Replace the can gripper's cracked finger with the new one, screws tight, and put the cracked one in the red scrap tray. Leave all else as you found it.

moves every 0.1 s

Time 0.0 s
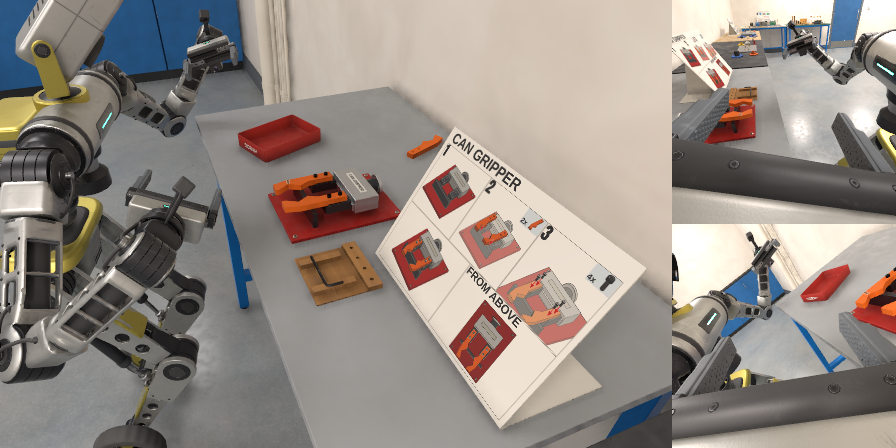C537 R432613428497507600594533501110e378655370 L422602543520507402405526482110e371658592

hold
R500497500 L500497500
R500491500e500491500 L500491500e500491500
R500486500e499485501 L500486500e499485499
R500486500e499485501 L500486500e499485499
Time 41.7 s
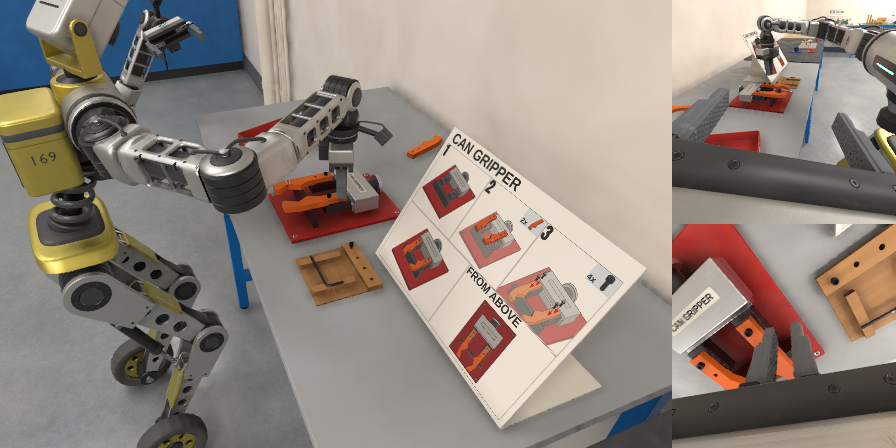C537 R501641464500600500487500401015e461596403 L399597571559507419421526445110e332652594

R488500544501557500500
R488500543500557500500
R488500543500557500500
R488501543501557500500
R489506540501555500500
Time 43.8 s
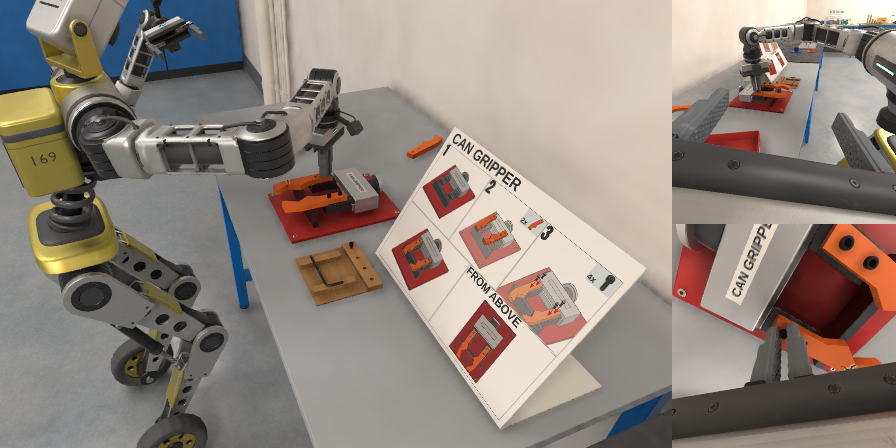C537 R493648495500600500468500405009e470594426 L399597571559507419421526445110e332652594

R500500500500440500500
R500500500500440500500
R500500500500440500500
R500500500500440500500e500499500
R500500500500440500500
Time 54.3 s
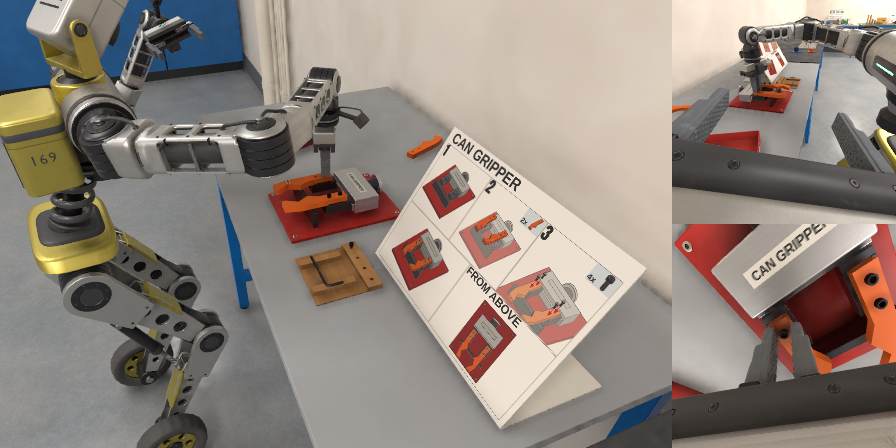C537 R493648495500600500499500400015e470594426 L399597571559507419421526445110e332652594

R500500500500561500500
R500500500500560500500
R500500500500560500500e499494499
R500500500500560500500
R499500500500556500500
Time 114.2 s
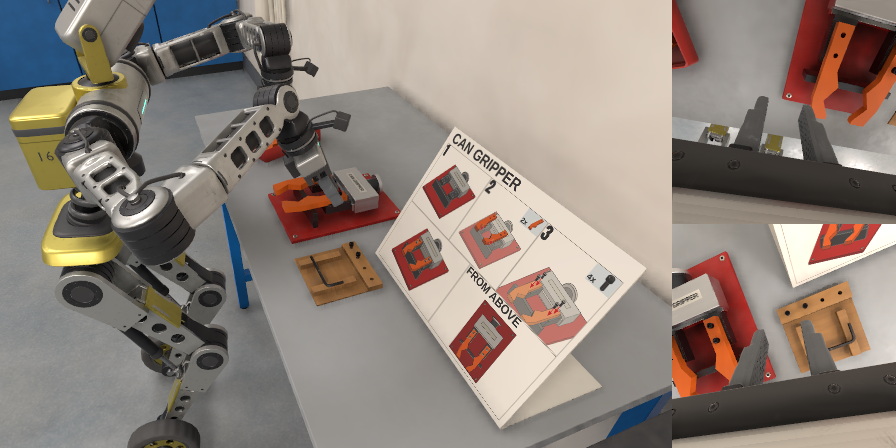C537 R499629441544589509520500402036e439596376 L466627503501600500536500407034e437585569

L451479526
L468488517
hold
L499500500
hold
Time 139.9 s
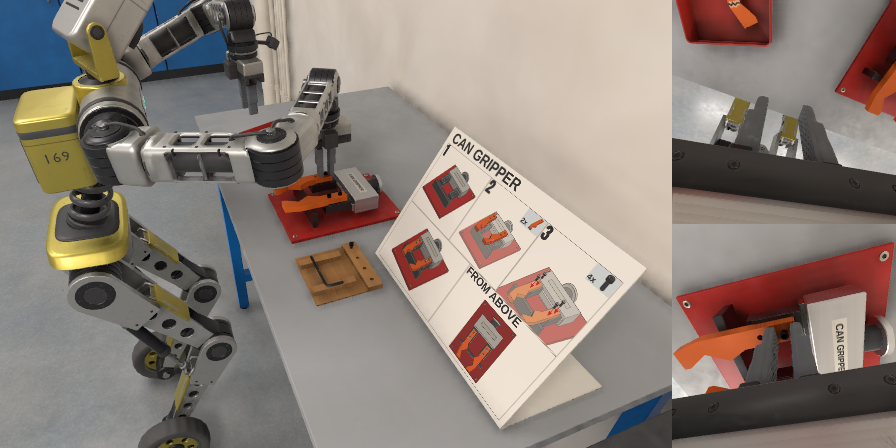C537 R493648495500600500593500536015e474598425 L447621524500600500551500414034e415581587

R500500500500440500500
R500500500500440500500
R500500500500440500500
R500500500500440500500
R500500500499440500500
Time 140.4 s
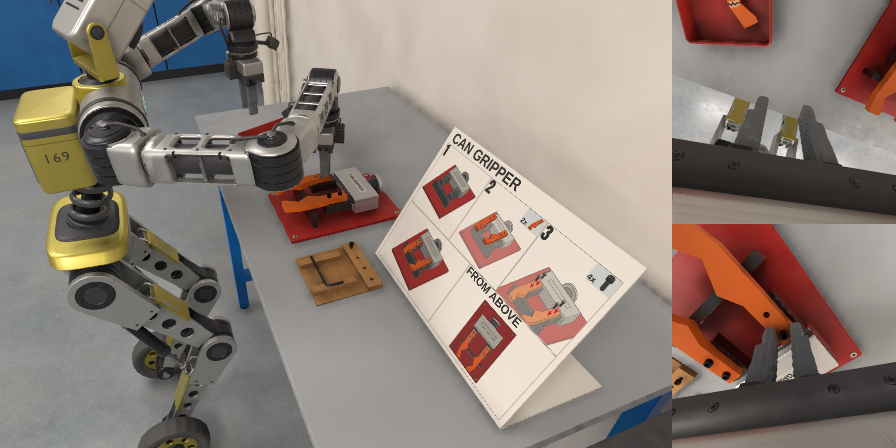C537 R493648495500600501509499600015e474600425 L447621524500600500551500414034e415581587

R500500500499440500500
R500500500500439500500e500499500
R500500500500439500500
R500500500500444500500
R500500500500465500500
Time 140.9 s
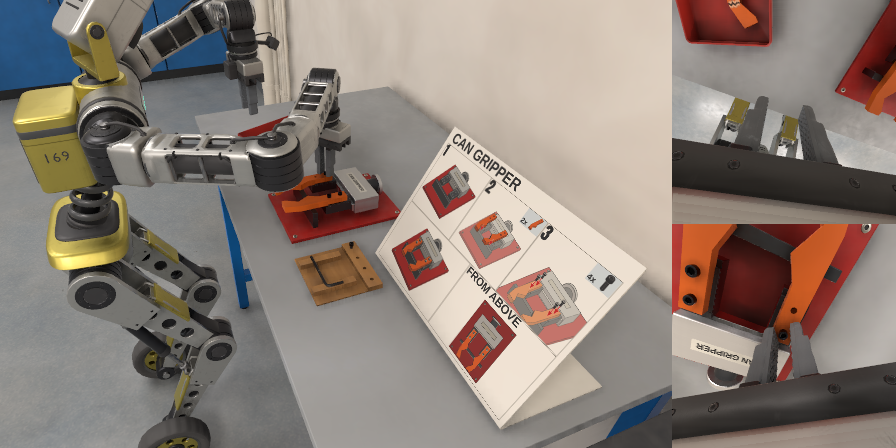C537 R493648495500600500412500548015e474600425 L447621524500600500551500414034e415580587

R500500500500487500500
hold
hold
R500500500500525500492
R500500500500549500500
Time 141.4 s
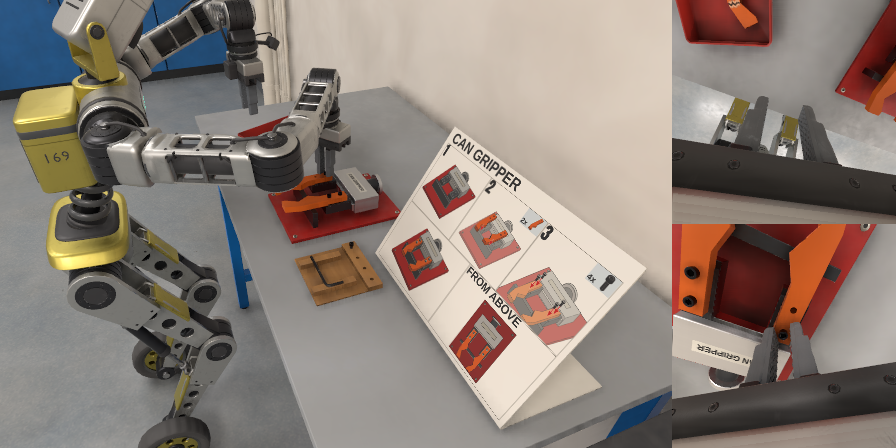C537 R493648495500600500417500556015e474600425 L447621524500600500551500414034e415581587

R500500500500559500500
R500500500500560500500e500496501
R500500500500560500500
R500500500500560500500
R500500500501560500500
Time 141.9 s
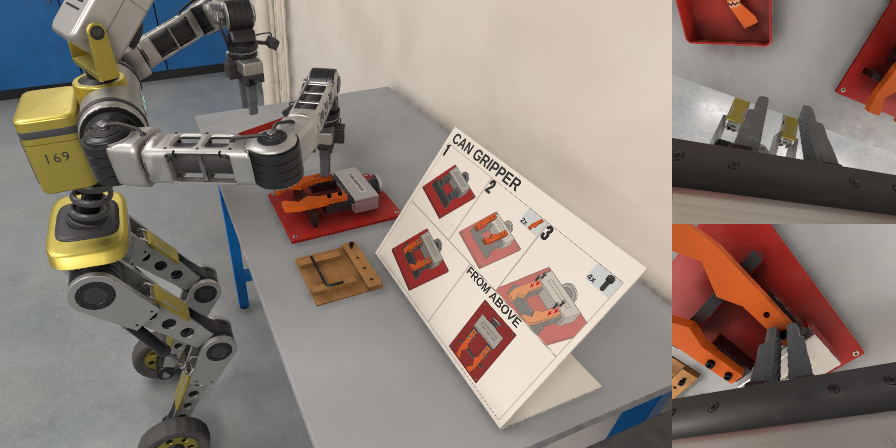C537 R493648495500600500523500597009e474599425 L447621524500600500551500414034e415581587

R500500500501560500500
R500500500500560500500
R500500500500560500500e500496501
R500500500500560500500
R500500500500560500500
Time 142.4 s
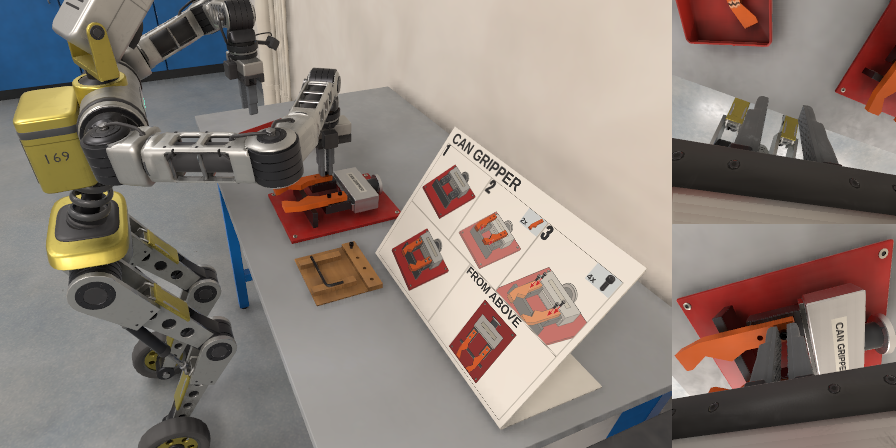C537 R493648495500600500594500534009e474598425 L447621524500600500551500414034e415581587

R500500500500561500500
R499500500500560500500
R499500500500560500500
R499500500500560500500e499494498
R499500500500560500500
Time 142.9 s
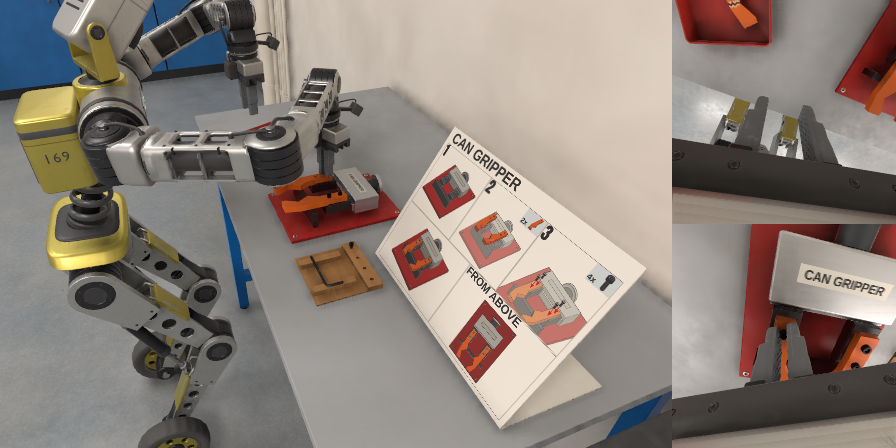C537 R493648495500600500564500423009e474597425 L447621524500600500551500414034e415581587

R499500500500560500500
R499500500500560500500
R499500500500560500500
R499500500500560500500
R499500500500560500500
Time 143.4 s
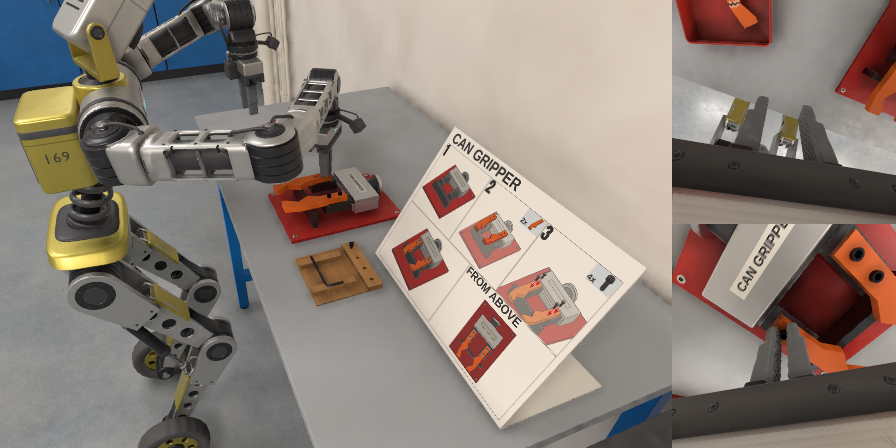C537 R493648495500600500460500408009e474596425 L447621524500600500551500414034e415581587

R499500501500560500500
R499500501501560500500
R499500501501560500500e499494499
R499500501501556500500
R499500501500536501500
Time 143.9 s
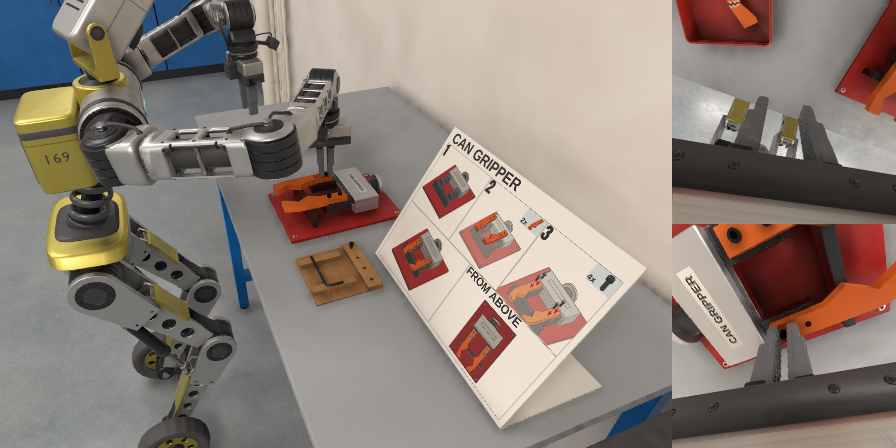C537 R493648494501600500401501489009e474595425 L447621524500600500551500414034e415581587

hold
hold
hold
R499500501500475500506
R499500501500450500500
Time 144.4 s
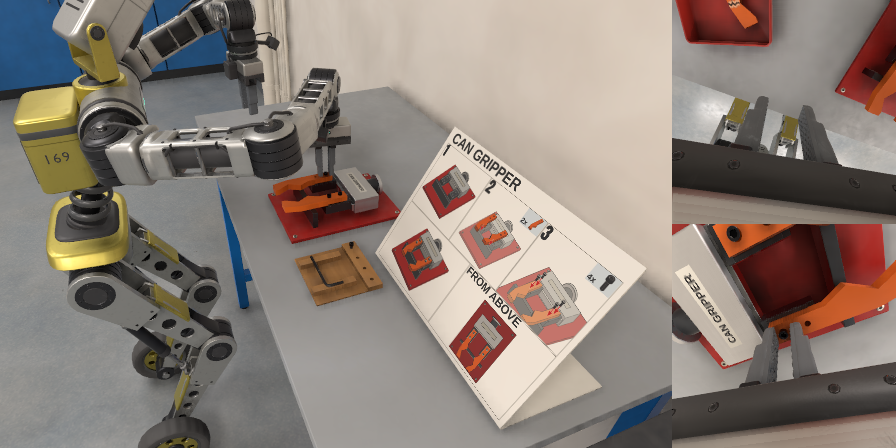C537 R493648495500600500405500470015e474595425 L447621524500600500551500414034e415581587

R500500500500440500500
R501500499500440500500
R501500500500440500500
R500501500500440500500
R500500500500440500500
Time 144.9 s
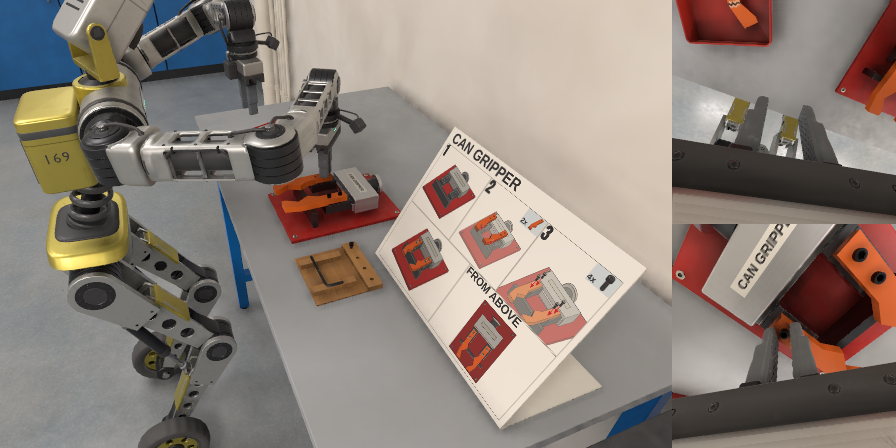C537 R493648495500600500473500404015e474597425 L447621524500600500551500414034e415581587

R500500500500440500500
R500500500500440500500e500499500
R500500500500440500500
R500500500500440500500
R500501500500440500500
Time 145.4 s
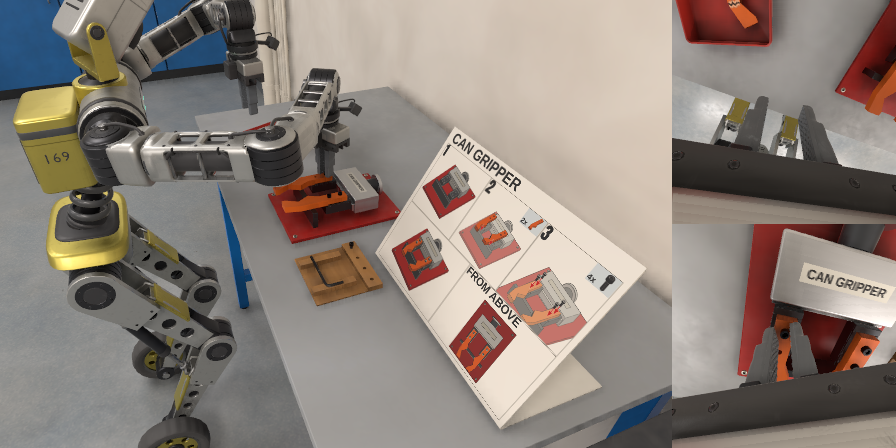C537 R493648495500600500581500441015e474598425 L447621524500600500551500414034e415581587

R500500500500440500500
R500499500500440500500
R500500500500440500500
R500500500500440500500
R500500500500440500500
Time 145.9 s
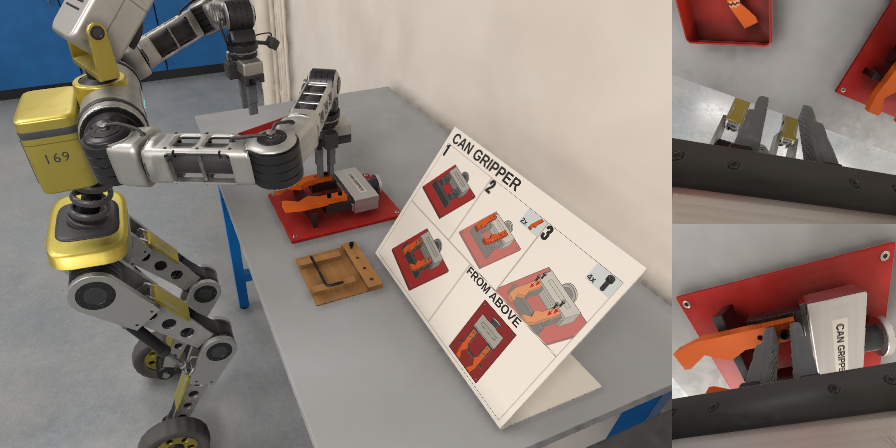C537 R493648495500600500593500536015e474599425 L447621524500600500551500414034e415581587

R500500500500439500500e500497501
R500500500500439500500
R500500500500440500500
R500500500500440500500
R500500500500440500500
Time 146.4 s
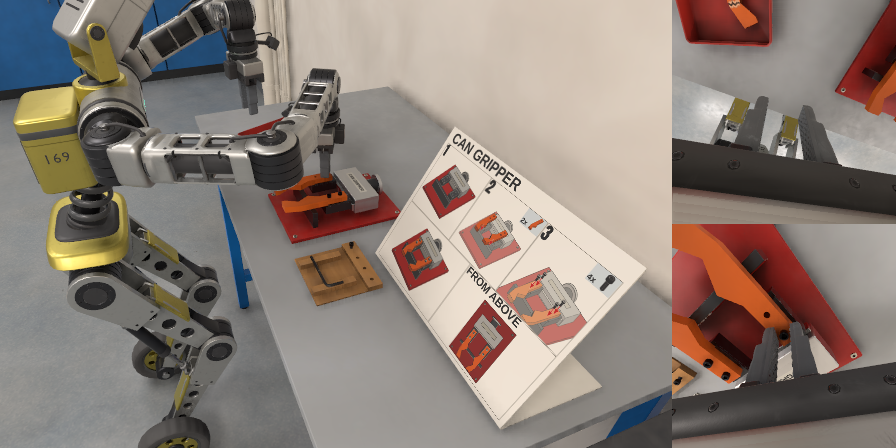C537 R493648495500600500498500600015e474599425 L447621524500600500551500414034e415581587

R500500500500440500500
R500500500499440500500
R500500500499440500500
R500500500500444500500
R500500500500465500500
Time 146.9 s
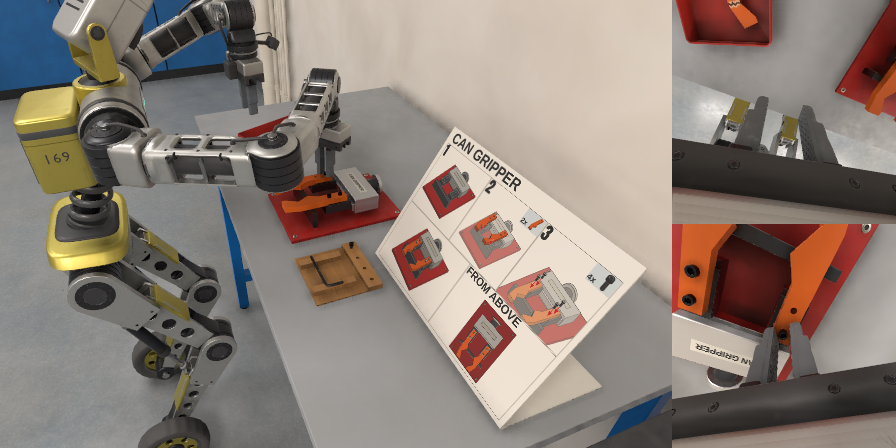C537 R493648495500600500413500548015e474601426 L447621524500600500551500414034e415581587

R500500500500487500500
hold
hold
R500500500500525500486
R500500500500549499500e500497500
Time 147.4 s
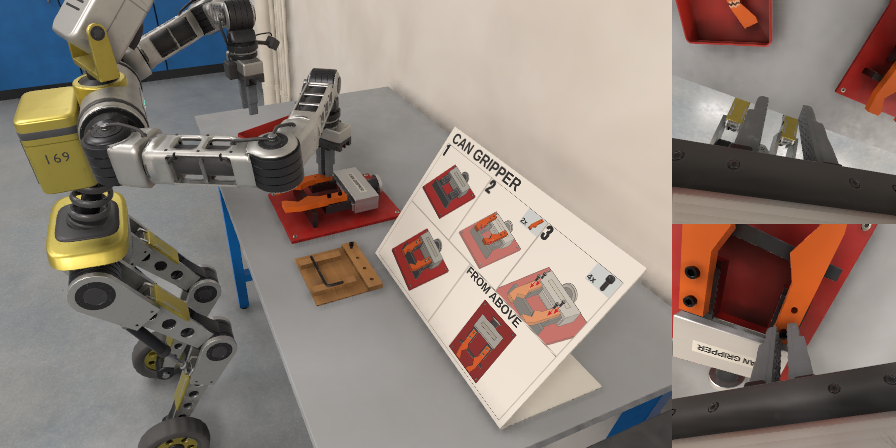C537 R493648495500600500423500564009e474601426 L447621524500600500551500414034e415581587

R499500500500559500500
R499500500501560500500
R499500500501560500500
R499500500500560500500e500497501
R500500500500560501500
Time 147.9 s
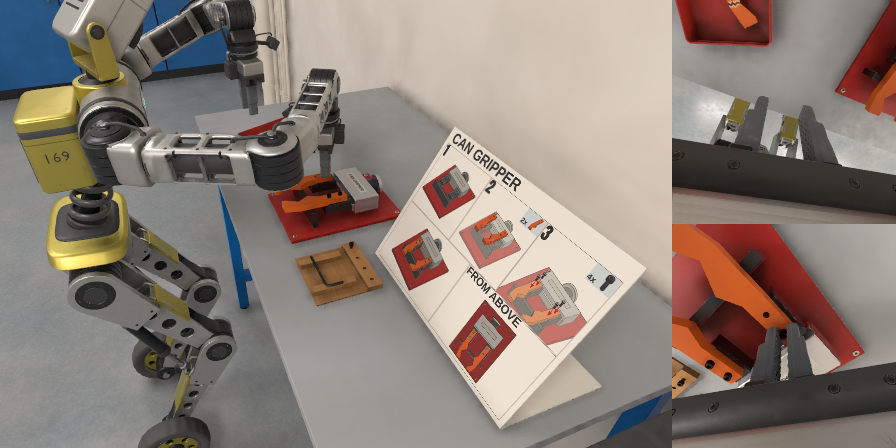C537 R493648495500600500523500597009e474600425 L447621524500600500551500414034e415581587

R500500500500560500500
R500500500500560500500
R499500500500560500500
R499500500501560500500e500497500
R499500500500560500500
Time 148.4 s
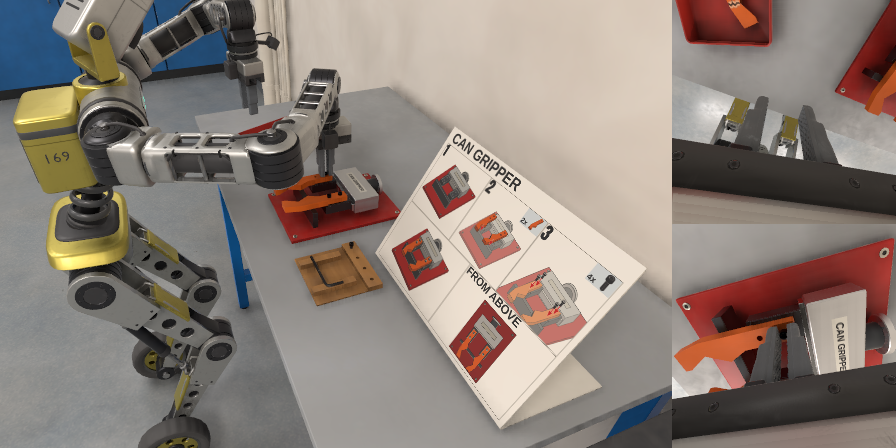C537 R493648495500600500594500534009e474599425 L447621524500600500551500414034e415581587

R499500500500560500500
R499500500500560500500
R499500500500560500500
R499500500500560500500e499494499
R499500500500560500500
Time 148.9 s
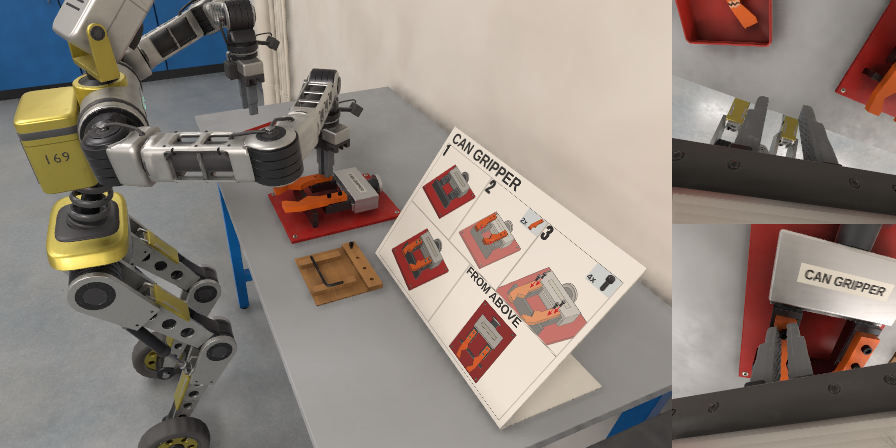C537 R493649495500600500564500423009e474598425 L447621524500600500551500414034e415581587

R499500500500560500500
R499500500500560500500
R500500500500561500500
R500500500500561500500
R500500500500561500500
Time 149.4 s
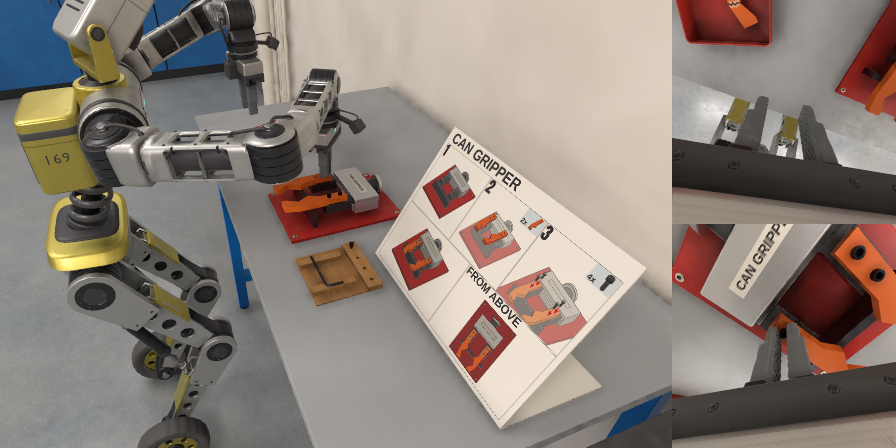C537 R493649495500600500460500408009e474597425 L447621524500600500551500414034e415581587

R500500500500561500500
R500500500500561500500
R500500500500560500500
R500500499500556500500e500495501
R500500499500536500500
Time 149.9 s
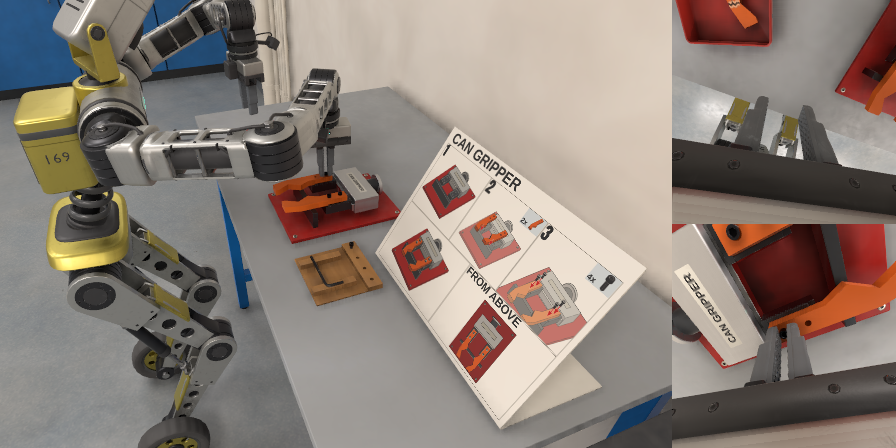C537 R493649495500600500401500488009e474596425 L447621524500600500551500414034e415581587

R500500499500514500500
hold
hold
R500494498500497500515
R501488495500491500510
R504481485500473500500
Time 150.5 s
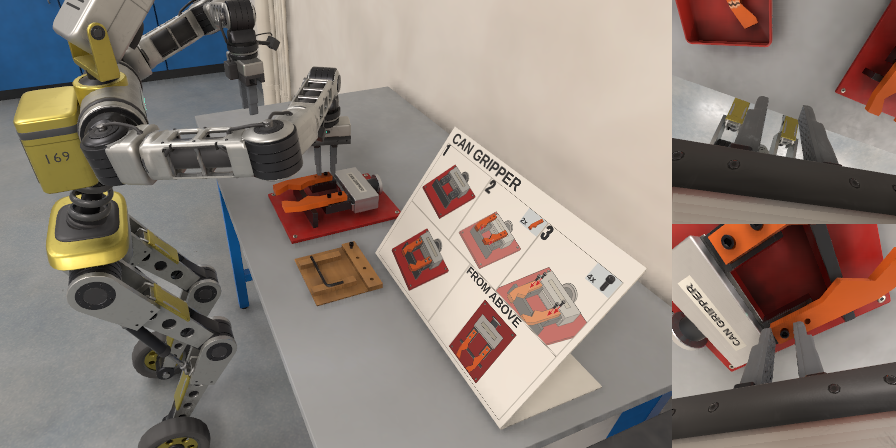C537 R493646494500600500401500487019e473594424 L447621524500600500551500414034e415581587

R506482475499455500500
R509488467500446500500
R510495463500445500500
R511499460499444500500
R511500460499444500500
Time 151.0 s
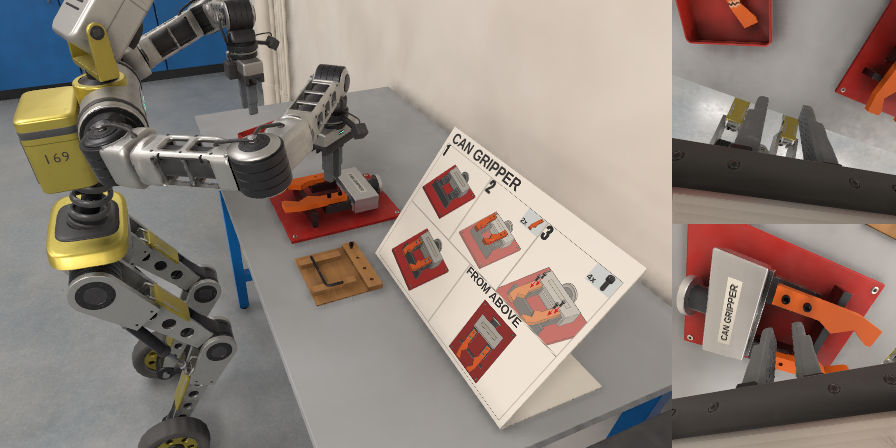C537 R498641476500600500451500413019e469595411 L447621524500600500551500414034e415581587

R511500460500444500500
R511501460500444500500e487503474
R511500460499444500500e487501477
R511500461499444500500e487502479
R510505464500444500500e487505480
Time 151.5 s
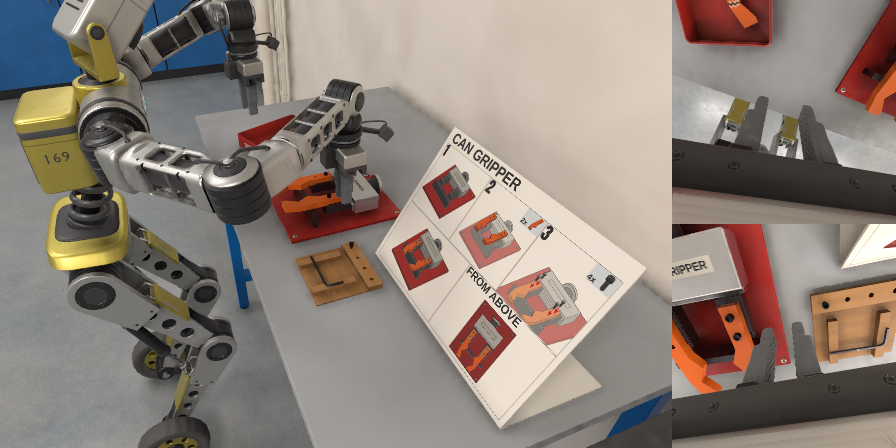C537 R504641455500600500549500413019e462597397 L447621524500600500551500414034e415581587

R509510467500444500500e489506484
R507520474500444500500e490507486
R506528482500447500500
R503528489499465500500
R501522495499485500500
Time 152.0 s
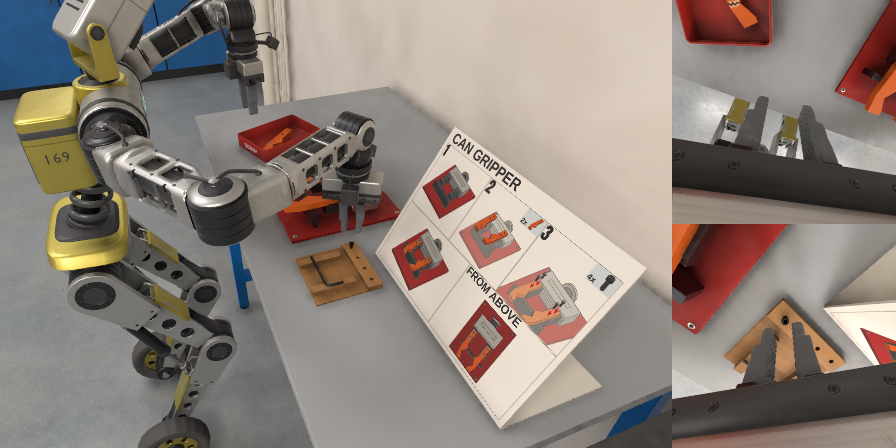C537 R507652443500600500599500485019e458601390 L447621524500600500551500414034e415581587

R500512499
hold
hold
hold
R500505500500500500503
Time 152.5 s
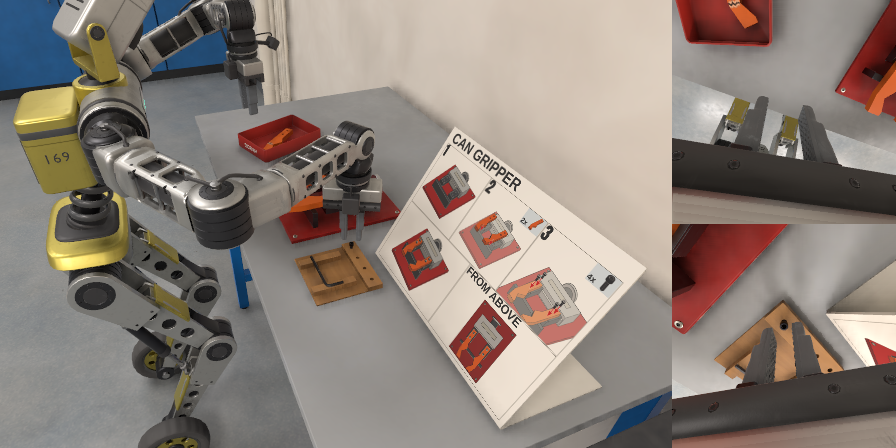C537 R507655442500600500599500488019e458602390 L447621524500600500551500414034e415581587

R500510500
R500512500500500500496
R500509500
R500506500
hold
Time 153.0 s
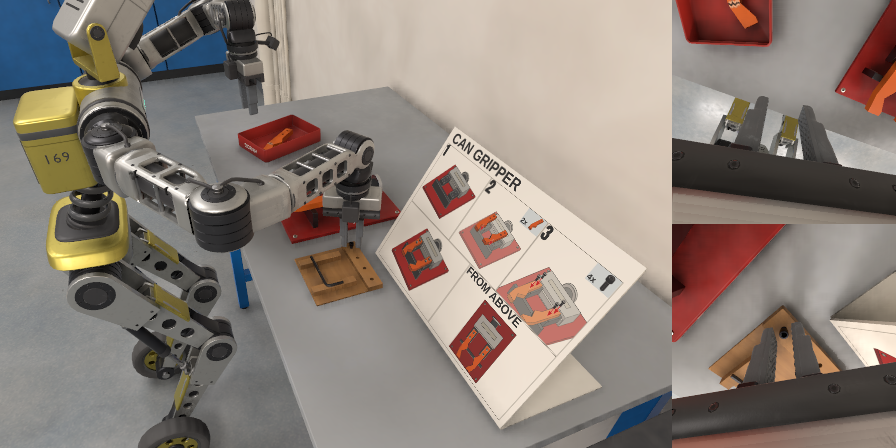C537 R507660442500600500599500488018e458603390 L447621524500600500551500414034e415581587

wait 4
R500499500500500500489
hold
R500500500
hold
R500500500500500500497
hold
hold
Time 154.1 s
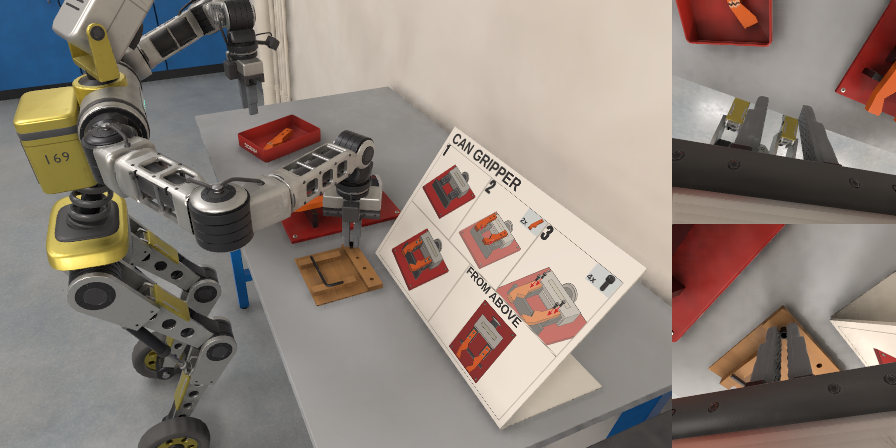C537 R507660443500600500599500488008e458603390 L447621524500600500551500414034e415581587

R500495500
R500488501500498500500
R499478503500486500500
R498470505500471500500
R497462508500456500500
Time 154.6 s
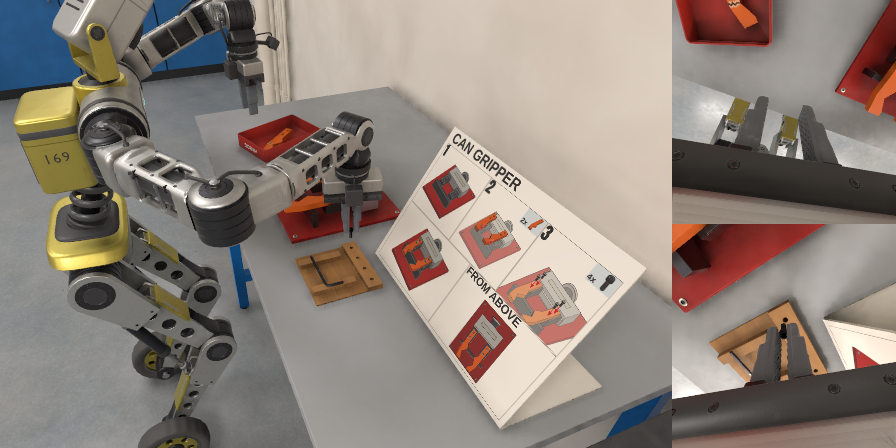C537 R506649444500600500598500517008e458601391 L447621524500600500551500414034e415581587

R495458512500447500500
R492465520500442500500
R488477528500441501500e510489515
R485489537500441501500
R483497543500441500500
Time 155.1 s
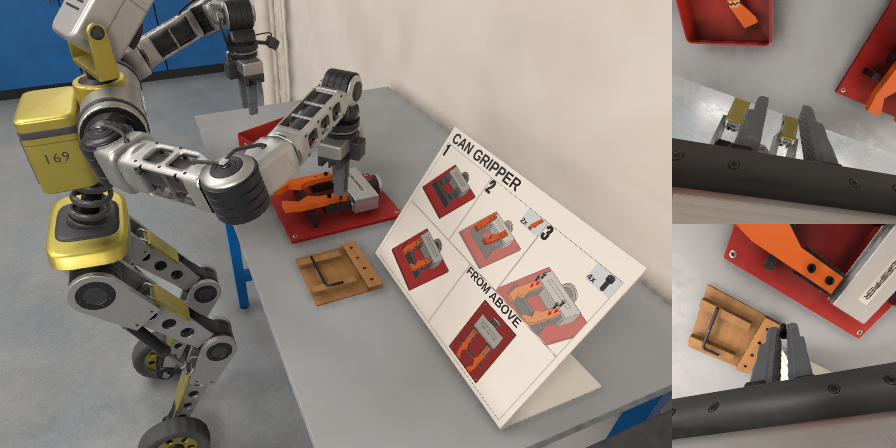C537 R501636458500600500532500595008e463596397 L447621524500600500551500414034e415581587

R482501546500441500500
R481501546500441500500
R481500546500441500500e514496531
R481500545500442500500
R482501544500442500500
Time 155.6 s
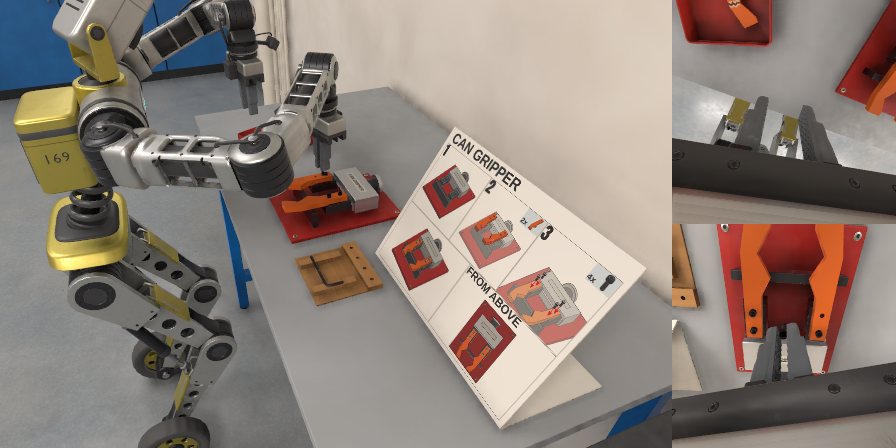C537 R492636480500600500439500579008e470595413 L447621524500600500551500414034e415581587

R484502541500445500500
R490506527500465500500
R495510511500487500500
hold
R500502500501500500500
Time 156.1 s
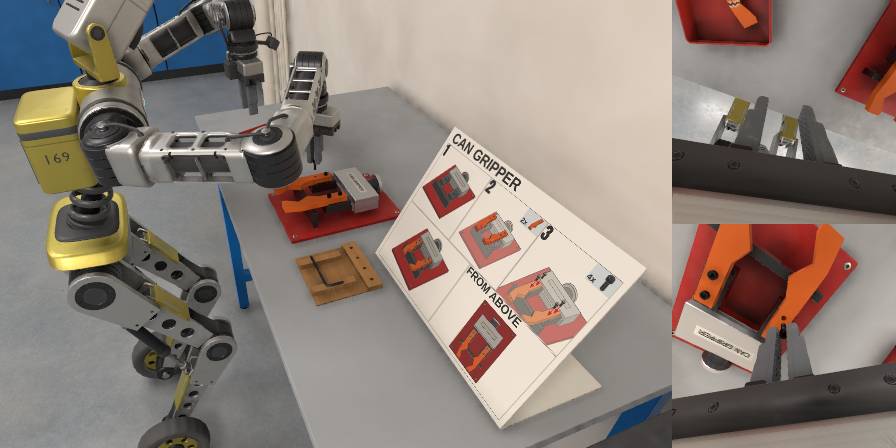C537 R487639492500600500407500537008e473597423 L447621524500600500551500414034e415581587

hold
hold
R500506499
R500511499
R500512500
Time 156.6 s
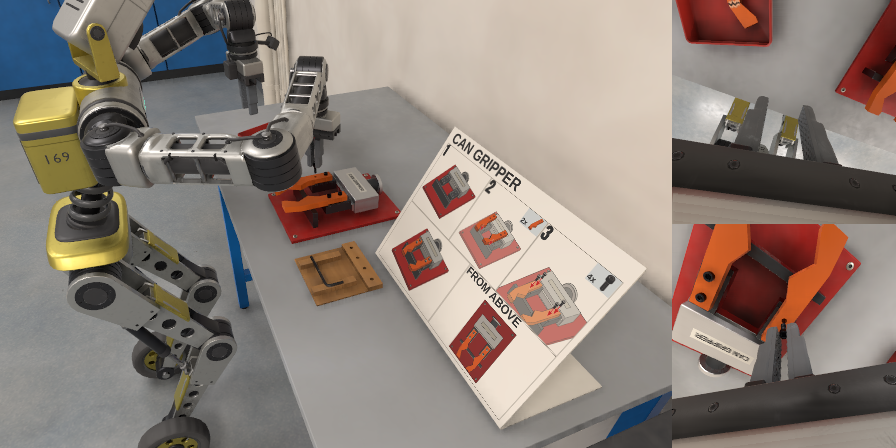C537 R487642492500600500407500537008e473598422 L447621524500600500551500414034e415581587

R500509500
R500507500
R500507500
R500508500
R500508500
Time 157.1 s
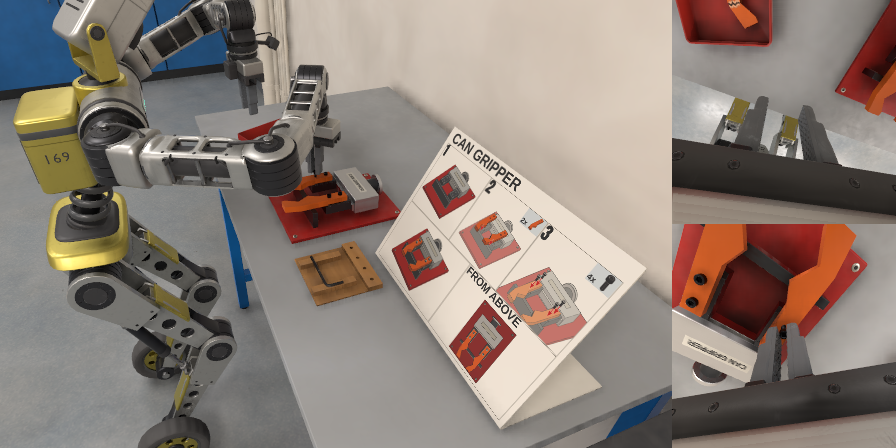C537 R487646492500600500407500537008e473600422 L447621524500600500551500414034e415581587

R500506500
R500505500
hold
hold
R499501500500524500500
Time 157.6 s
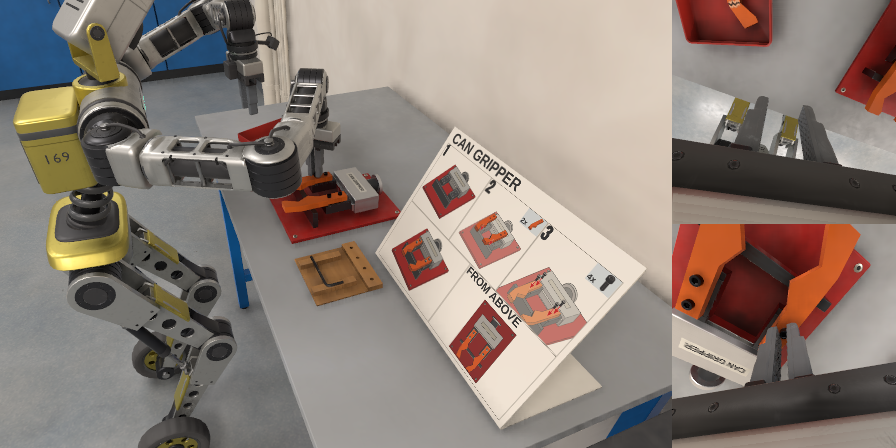C537 R487647492500600500409500541008e473601422 L447621524500600500551500414034e415581587

R499501500500549500500e500496501
R499501500500560501500
R499501500500561501500
R499501500500560500500
R499501500500560500500
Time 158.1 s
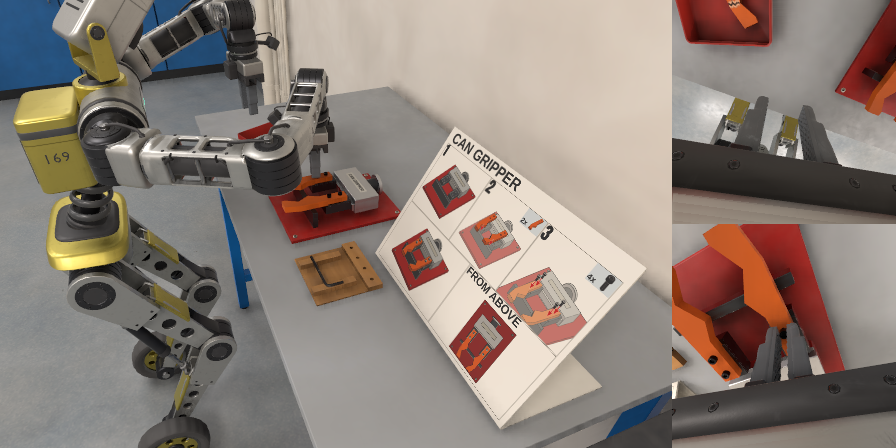C537 R487647492501600500494500600008e473600422 L447621524500600500551500414034e415581587

R499501500500560500500
R499501500501560501500e500497501
R499501500501560501500
R499501500500560500500
R499501500500560500500
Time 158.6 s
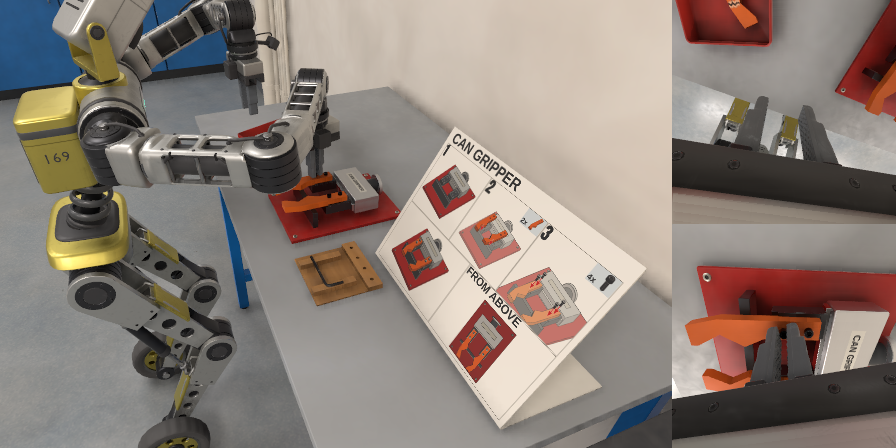C537 R487647492500600500586500550008e473599422 L447621524500600500551500414034e415581587

R499501500500560500500
R499501500500560500500e500497501
R499501500500560500500
R499501500501560500500
R499501500501560500500e499496498
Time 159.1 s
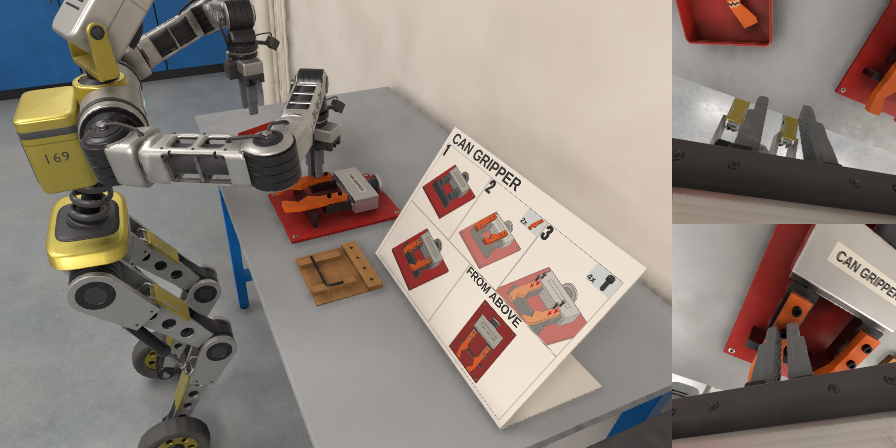C537 R487647492500600500589500455008e473598422 L447621524500600500551500414034e415581587

R500501500500560500500
R500501500500560501500
R500501500500560501500
R500501500500560500500
R500501500500560500500
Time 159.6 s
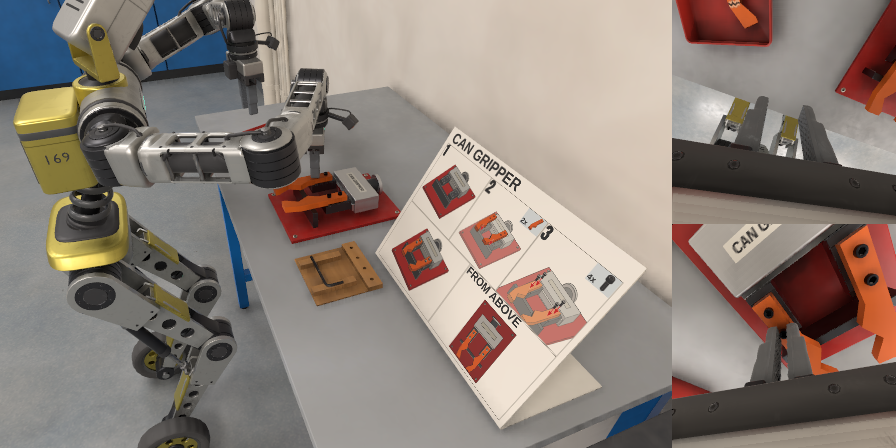C537 R487647492500600500489500401008e473596422 L447621524500600500551500414034e415581587

R500501500500560500500
R500501500500560500500e500496501
R500501500500560500500
R500501500500560500500
R500501500500556500500
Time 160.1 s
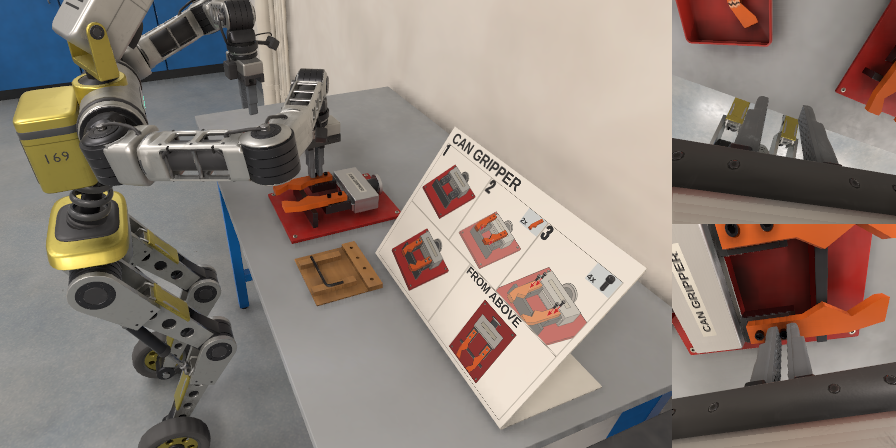C537 R487648492500600500410500456008e473595422 L447621524500600500551500414034e415581587

R500501500500536500500
hold
R499501500500502500500
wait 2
R500500500500500500500
hold
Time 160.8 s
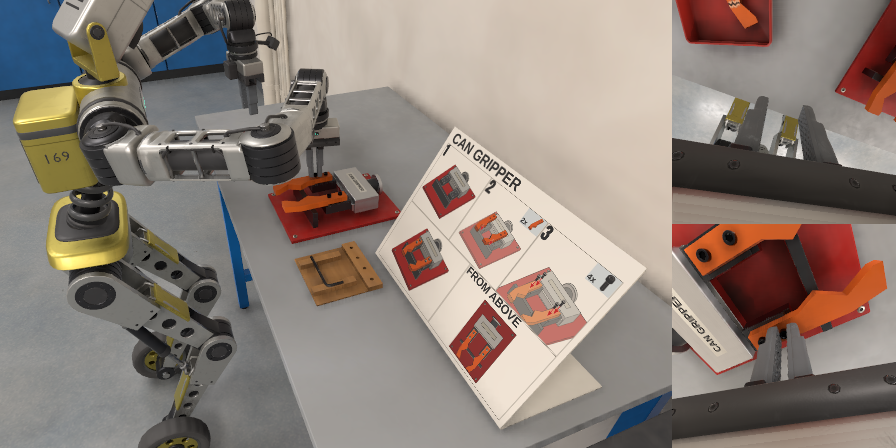C537 R487648492500600500401500487008e473595421 L447621524500600500551500414034e415581587

hold
hold
R500501500500474500507
R499501500500450500500
R500501500500441500500
R500500500499440500500
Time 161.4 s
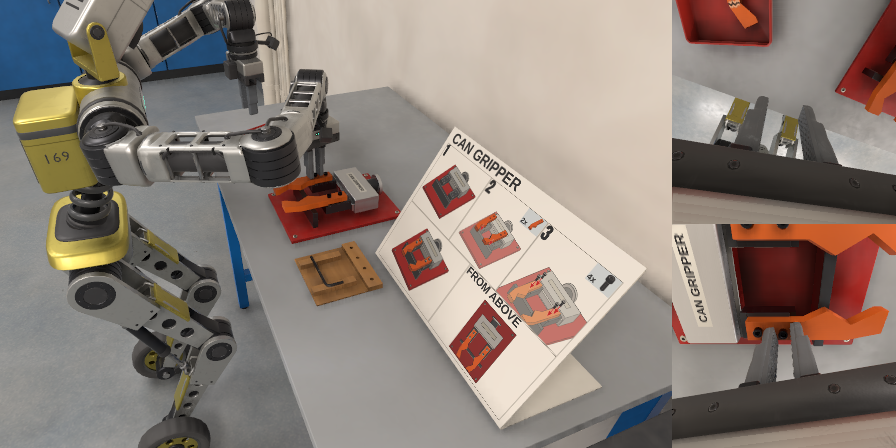C537 R487648492500600500417500444015e473596421 L447621524500600500551500414034e415581587

R500500500499440500500
R500500500500440500500
R500500500500440500500
R500500500500440500500e500500500
R500500500500440500500
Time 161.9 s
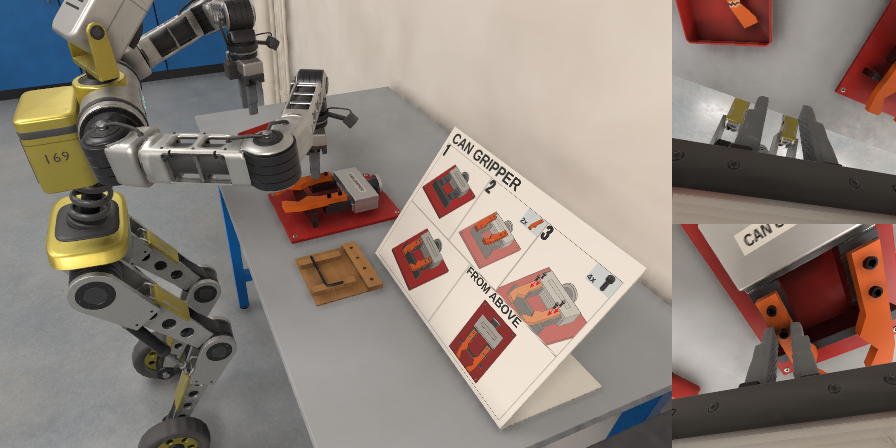C537 R487648492500600500524500403015e473598422 L447621524500600500551500414034e415581587

R500500500500440500500
R500500500500439500500
R500500500500439500500
R500500500500440500500
R500500500500440500500e500500500
